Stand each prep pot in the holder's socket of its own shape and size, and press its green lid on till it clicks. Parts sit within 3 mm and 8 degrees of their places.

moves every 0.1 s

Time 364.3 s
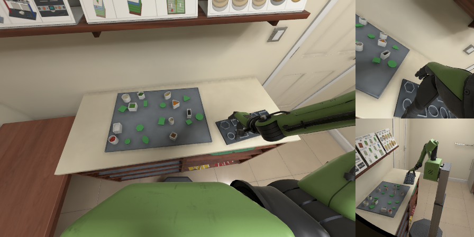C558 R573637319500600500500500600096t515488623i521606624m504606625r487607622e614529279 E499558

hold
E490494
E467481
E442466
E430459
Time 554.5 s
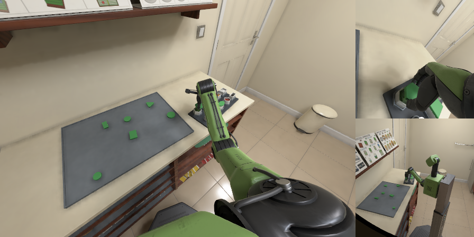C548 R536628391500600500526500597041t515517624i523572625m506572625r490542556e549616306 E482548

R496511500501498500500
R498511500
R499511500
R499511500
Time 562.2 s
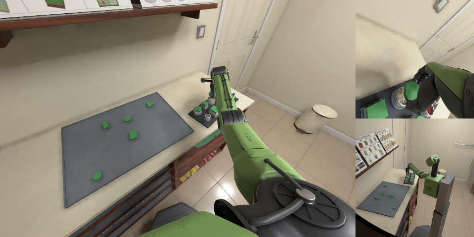C548 R563626418514599497519500598048t515513625i523576625m506576625r490542556e553591323 E482548

R500518500
R499520499501500500500
R499514500501500500500
R499511500
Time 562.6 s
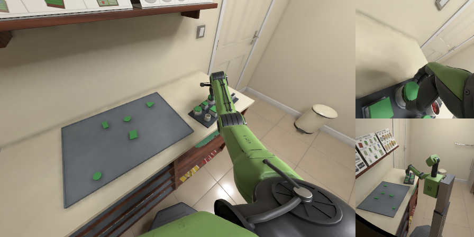C548 R563633418514599498519499598048t515513625i523576625m506576625r490542556e553593322 E482548

R500509500t502534491r500501499
R500512500
R500514500
R500514499
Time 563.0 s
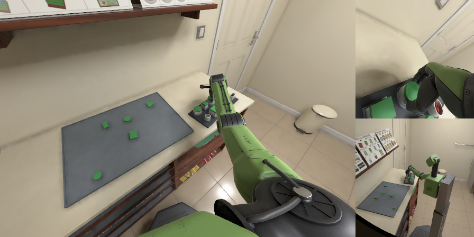C548 R563635419514599499519498598048t515513624i523576625m506576625r490543555e553594322 E482548

R500512499
R500502500
R500494500
R500492500
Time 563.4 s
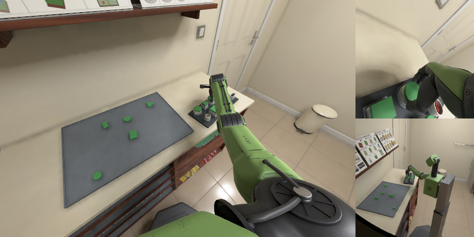C548 R563635418514599498519499598048t514513624i523576625m506576625r490543555e553594322 E482548

hold
hold
hold
R500504500t502526495i499487498m500488497
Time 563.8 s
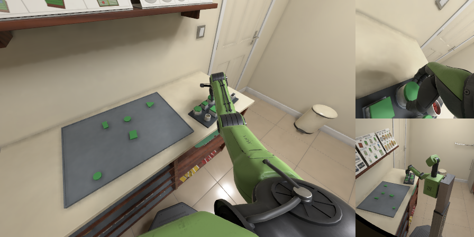C548 R563633418514599499519499598048t514513624i523576625m506576625r490543555e553594322 E482548

R500506500t500509499i500496499m500496499
Rt500499500i500501500m500501500
R499498500t500498500i500502500m500502500
R499488499t500497500i500503500m500503500
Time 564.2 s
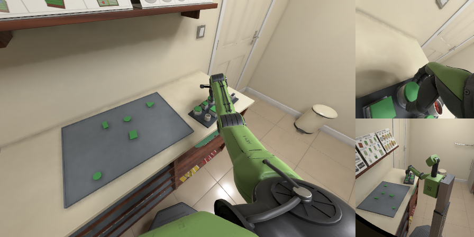C548 R563635418514599498519499598052t514511624i524578625m506578625r490543555e553594322 E482548

R497478498t500497500i500504500m500504500
R487477490t500495500i500507500m500507500r500498504
R474483481500500502500t501497500r500499505
R465492474500500503500t501499500r500500506
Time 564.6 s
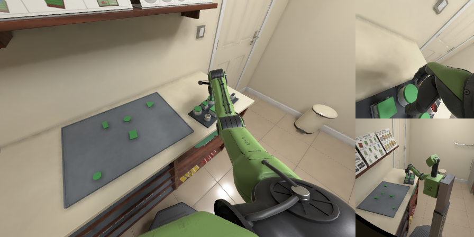C548 R559627416513599499519499598062t514507624i524584625m506584625r490542557e552597320 E482548

R462497472500499504500t501501500m501501500r500499506
R460501471500498504500
R459500471500497504500r500498504
R458500471500496505500
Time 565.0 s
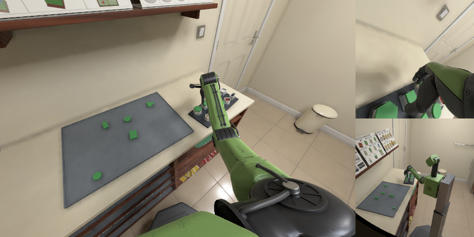C548 R542626403508600500517498599064t515507624i524586625m507586625r490540565e549608313 E482548

R460500472500496505500r500500501
R464501475500496505500
R470501479499496504500
R481501488
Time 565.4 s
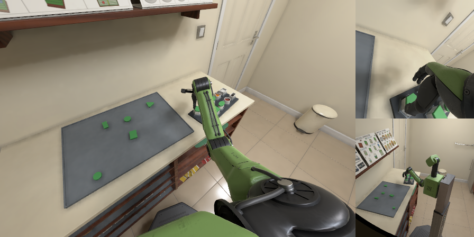C548 R527626393501600501512499599063t515507624i524586625m507586625r490540566e544615308 E482548

R492500496
hold
R499500500
R499500500500500500500
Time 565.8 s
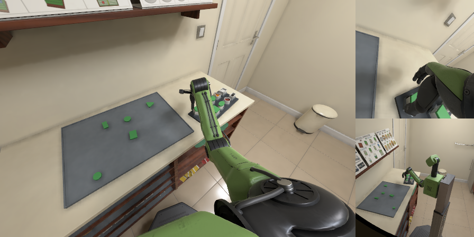C548 R525626392500600500511500599063t515507624i524586625m507586625r490540566e542615307 E482548

hold
R499500500
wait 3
B498500505
B494500514
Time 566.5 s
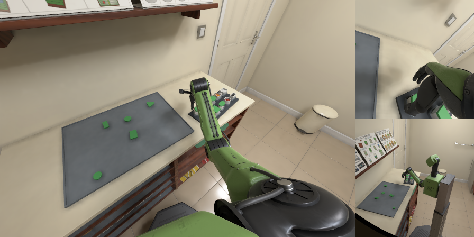C548 R525626392500600500511500599063t515507624i524586625m507586625r490540566e543615307 E482548

B490500525
R499499499 B486500535
R498499499 B482499544
R499500500500500500500 B477499554
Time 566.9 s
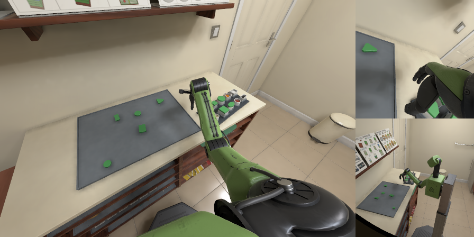C548 R524626392500600500510500599063t515507624i524586625m507586625r490540566e544615307 E482548

R499500499 B474499562
B472498568
B470498574
R499500500 B467498578
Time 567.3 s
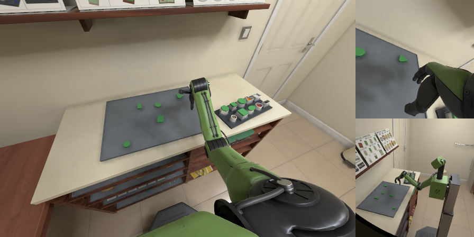C548 R525626392500600500510500599063t515507624i524586625m507586625r490540566e544615308 E482548

B465497582
B465497585
B465497585
B465497584
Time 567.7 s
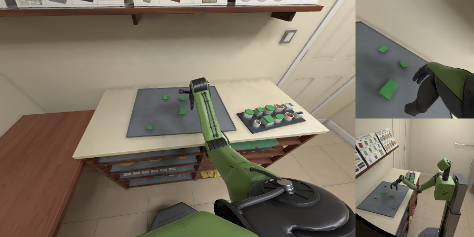C548 R524626392500600500510500599063t515507624i524586625m507586625r490540566e542615307 E482548

B465497583
B466497580
B468498575
B471498570
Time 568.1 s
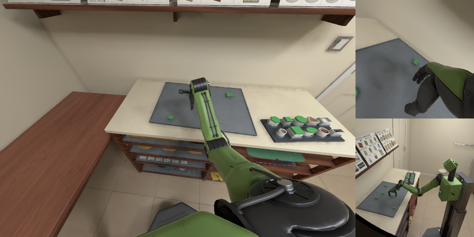C548 R525626392500600500510500599063t515507624i524586625m507586625r490540566e544615308 E482548

B474498563
B477498557
R500500501 B480499548
B484499538
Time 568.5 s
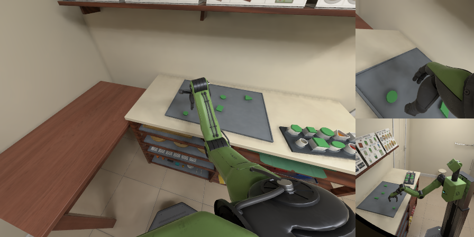C548 R525626392500600500510500599063t515507624i524586625m507586625r490540566e543615308 E482548

R501500500 B487499528
B492499519
B496499509
R500500501
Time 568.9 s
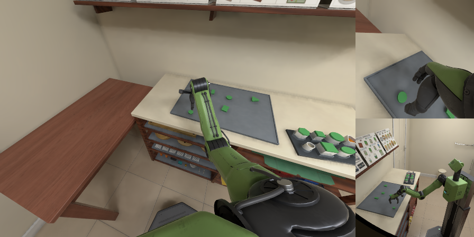C548 R525626392500600500511500599063t515507624i524586625m507586625r490540566e542615307 E482548

hold
hold
hold
R499514500t500505500i500497500m500497500
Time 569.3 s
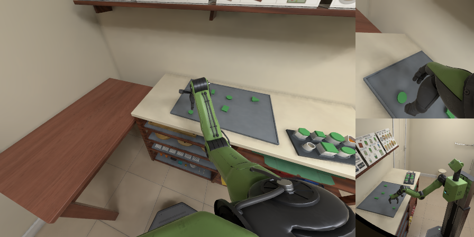C548 R525626392500600500511500599063t515507624i524586625m507586625r490540566e542615307 E482548

R498529501500499500500t500506500i500498500m500498500
R497536501500498500500t500516499i500493500m500493499r500500498
R497530502t500504500i500498500m500498500r499500500
R498519501500499500500t501513499i500492500m500492499r500500499
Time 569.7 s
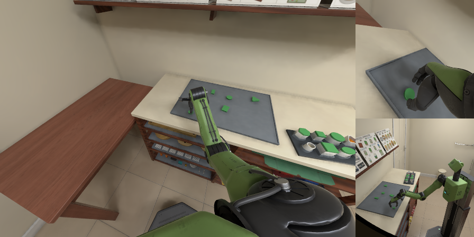C548 R524638392500600500509500600047t515519624i524580625m507580625r490540565e542619303 E482548

Rt500494501i500501500m500501501r500500501
Ri500501500
Rr500500501
R501499499
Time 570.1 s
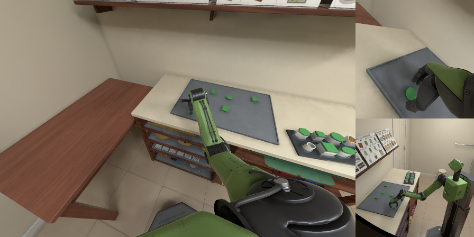C548 R524640392500600500508500600052t515513625i524580625m507581626r490540566e542619303 E482548

hold
R501504500t500506500i500495500m500495500
R501511500500501500500
R501513500t500506500i500495500m500494500
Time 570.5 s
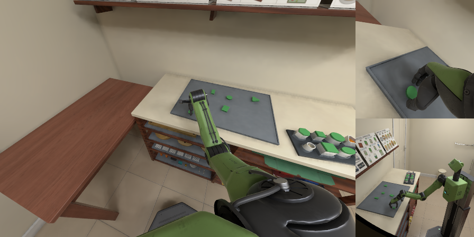C548 R524643392500600500509500600044t515518625i524576625m507577626r490540566e543620302 E482548

R501508500t500505500i500495500m500494500
R500503500500500500500t500505500i500495500m500494500
Rt500505500i500495500m500494500
Rt500505500i500495500m500494500
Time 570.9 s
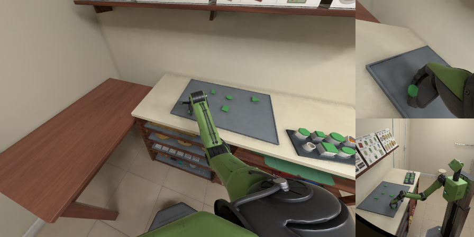C548 R524644392500600500509500600033t515523625i524571625m507570626r490540566e543621301 E482548

R500500500t500505500i500495500m500494500
Rt500502499i500499500m500499499
Rt501514496i499495498m499494497r500500499
Rt502526492i499489497m499489495r500500497
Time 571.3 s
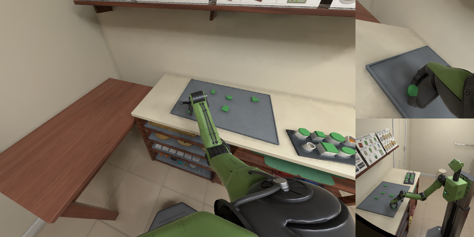C548 R524644392500600500509500600029t516524625i524569625m506568625r490540566e543621301 E482548

Rt503533487i498484495m499484493
R500494499t502532488r500500497
R499483499i498484495r500500497
R501469499500502500500i498483495m500484494
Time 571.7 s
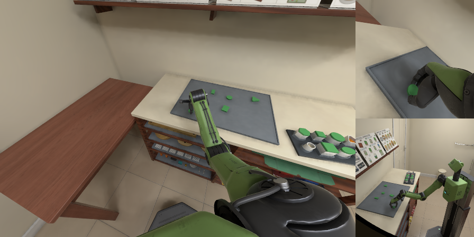C548 R524640392500600500509500600026t516527624i524569625m506568625r490540561e543620302 E482548

R504459497500504500500r500500497
R510461491500506500500
R517473485500507500500r500501497
R517487485500506499500
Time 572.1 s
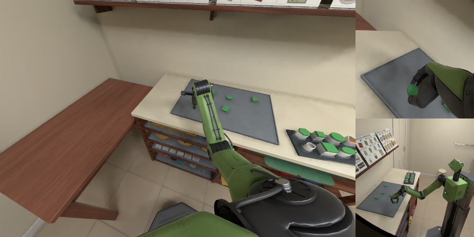C548 R529626388500600500518500598026t515527624i524568625m506568625r490541558e545617305 E482548

R510495491
R502499497499501500500r500501498
hold
R499500501
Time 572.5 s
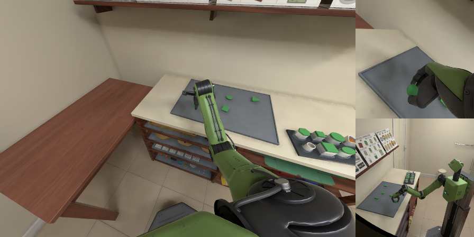C548 R531626386500600500519500598026t515527624i524568625m506568625r490542556e547618304 E482548

B500500497
B502500491
B505500481
B509500472
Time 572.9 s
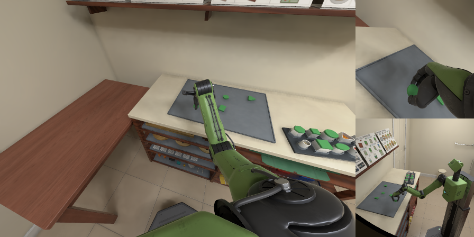C548 R531626386500600500519500598026t515527624i524568625m506568625r490542556e546618305 E482548

R501501501 B511500464
B514500457
R501500500 B516499449
B519499441
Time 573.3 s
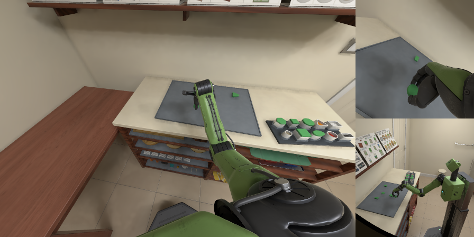C548 R531626387500600500519500598026t515527624i524568625m506568625r490542556e546618305 E482548

R501500500 B520499435
R501500500500500500500 B522499430
B523499425
B524498421
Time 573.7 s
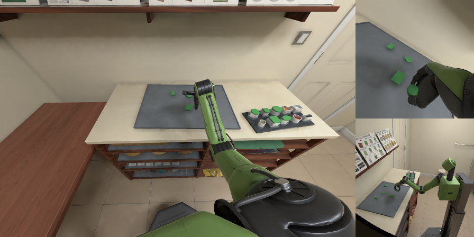C548 R531626386500600500519500598026t515527624i524568625m506568625r490542556e545618305 E482548

B525498419
B525498419
B525498419
B524498421
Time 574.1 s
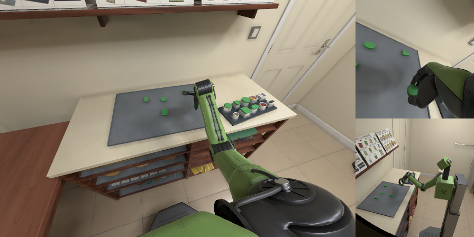C548 R531626386500600500519500598026t515527624i524568625m506568625r490542556e545618304 E482548

B523498423
B522499428
B521499432
B519499436
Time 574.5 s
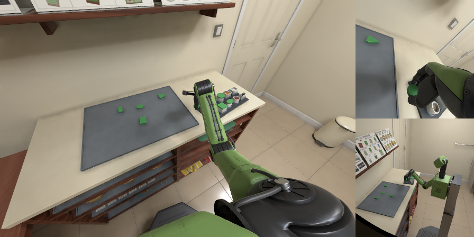C548 R531626386500600500519500598026t515527624i524568625m506568625r490542556e547618304 E482548

B516499442
B514499450
R500499499 B512499458
B510499466
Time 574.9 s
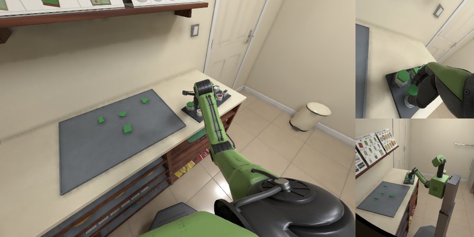C548 R531626386500600500519500598026t515527624i524568625m506568625r490542556e546618304 E482548

R499500500 B506499476
B503500485
R499499499
R499499499
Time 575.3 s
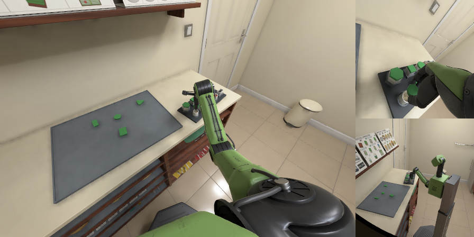C548 R531626386500600500519500598026t515527624i524568625m506568625r490542556e547618304 E482548

hold
hold
hold
hold
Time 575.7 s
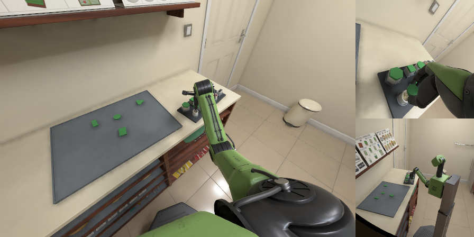C548 R531626386500600500519500598026t515527624i524568625m506568625r490542556e547618304 E482548

hold
hold
R501509499
R501518499t504531489i497483495r500501500
R501520499
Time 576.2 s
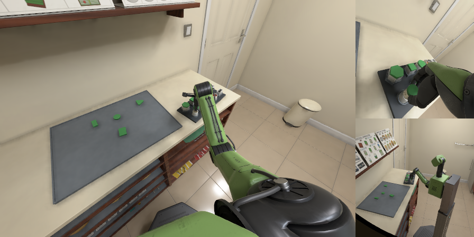C548 R531628386500600500519500598026t515527624i524568625m506568625r490542556e548619303 E482548

R500514500
R500511500500500500500
R499510500
R499512500
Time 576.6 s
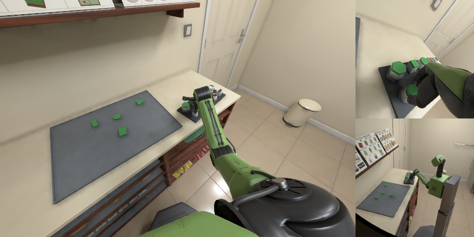C548 R531634386500600500519500598027t517526624i523568625m506567625r490543556e548621301 E482548

R500514500500499500500
R500514499t502531488
R500511499499500500500
R500502499
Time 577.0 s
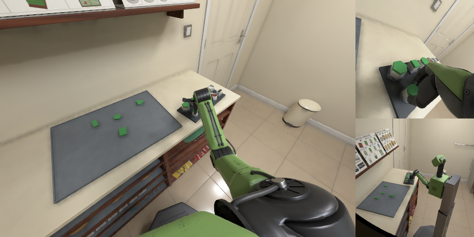C548 R531635387500600501518499598026t516526624i523568625m506567625r490543556e548621301 E482548

R501494499498501500500t502532488i498485495
R500493500
R500493500
hold
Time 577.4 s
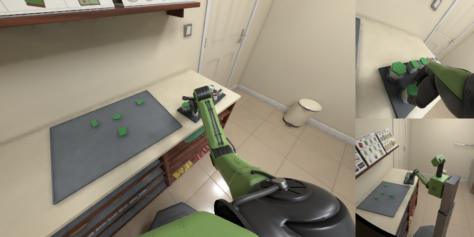C548 R531633386500600500519500598027t516526624i523568625m506567625r490543556e548620301 E482548

hold
R500500500
hold
hold
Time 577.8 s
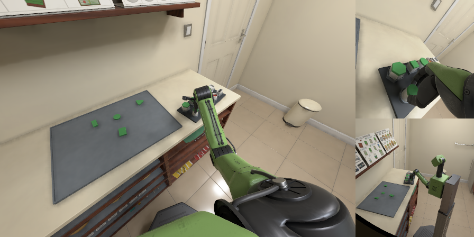C548 R531633386500600500519500598027t516526624i523569625m506567625r490543556e548620301 E482548

R501499499
hold
hold
hold
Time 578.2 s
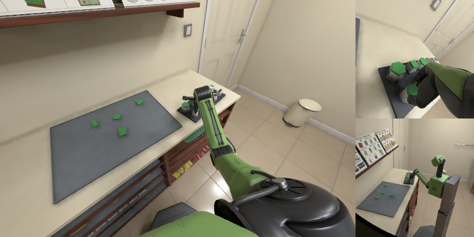C548 R531633386500600500519500598027t517526624i523569625m506567625r490543556e548620301 E482548

R500504500t501517495i499492498m500492497
R500507500t500499500i500499500m500499500
Rt500499500i500501500m500501500
R500500499t500498500i500503500m500503500
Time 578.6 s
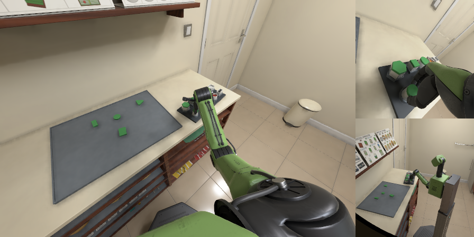C548 R531635386500600500519500598029t517524624i523569625m506568625r490543556e548621300 E482548

R500492499t500497500i500504500m500504500
R500484501t499491500i500508500m500508500r500499502
R501478506501503501500t499485500i500516500m500515500r500498506
R502479512501506503500t499481500i500519500m500519500r500497507
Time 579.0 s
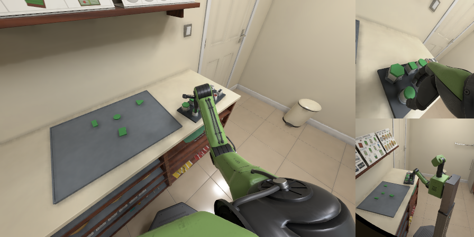C548 R531631386500600500520500598042t516518625i524576625m506575625r490542557e548619303 E482548

R503486518501509505500i500512500r500498506
R503494521502509506500t499493500r500499504
R503499514r500500503
R501500505501502501500
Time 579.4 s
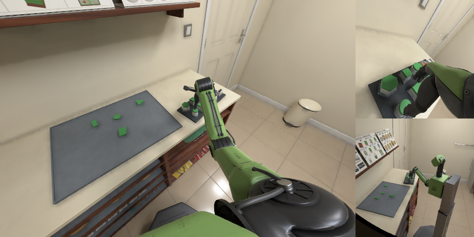C548 R532626394493600503531500595074t515502625i524591625m506591625r490540565e547614308 E482548

hold
hold
R500500500 B499500503
B498500511
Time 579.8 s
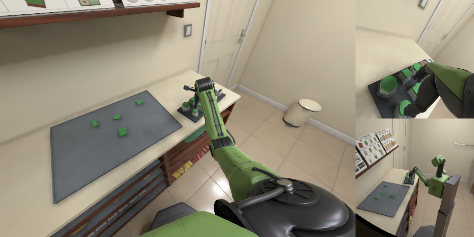C548 R532626394492600503531500595074t515502625i524591625m506591625r490540566e547614308 E482548

B496500524
R499499499500500500500 B493500537
R498500500 B490500548
B489499557
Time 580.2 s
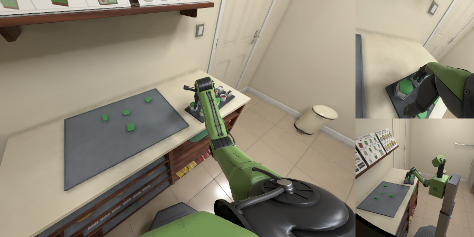C548 R532626394492600503531500595074t515502625i524591625m506591625r490540566e547614308 E482548

R499499499 B487499566
B486499573
R499500500 B485499577
B485499581
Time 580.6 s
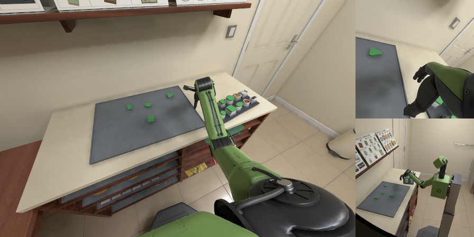C548 R532626394492600503531500595074t515502625i524591625m506591625r490540566e547614308 E482548

B484499582
R500500500500500500500 B485499581
B485499577
B486499571
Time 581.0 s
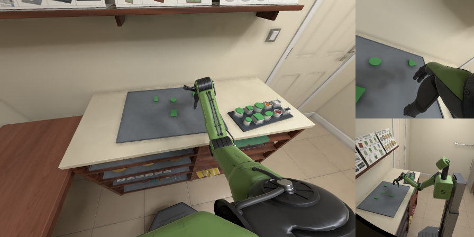C548 R532626394492600503531500595074t515502625i524591625m506591625r490540566e547614308 E482548

B488499563
B490499554
R500500500 B492499544
R500500500 B494499532
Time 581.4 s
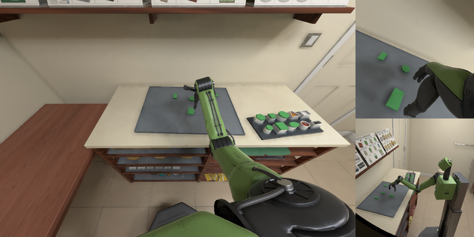C548 R532626394492600503531500595074t515502625i524591625m506591625r490540566e547614308 E482548

B497500519
R501500500
R501500500
R501500500
